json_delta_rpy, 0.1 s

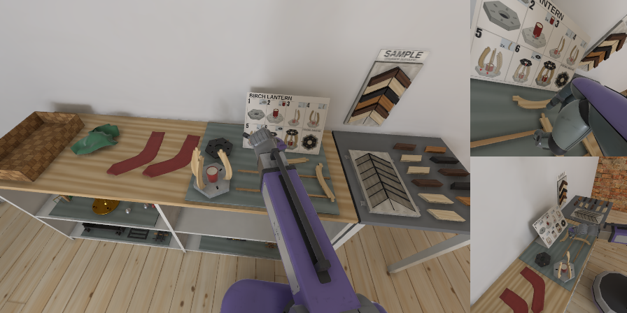R 668 89 162, 6 -2 -100, 80 -60 6, 21, tips 15 20 122, 15 75 123, 7 37 86, -9 31 79, -18 32 70. Base. Head 7 49. Camera 34 181 852, 66 8 -75, 12 -99 0

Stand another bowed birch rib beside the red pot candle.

{"arm": {"position": {"x": 4.1, "y": -16.3, "z": -15.5}, "rotation": {"roll": 0.6, "pitch": 0.7, "yaw": -7.4}}}
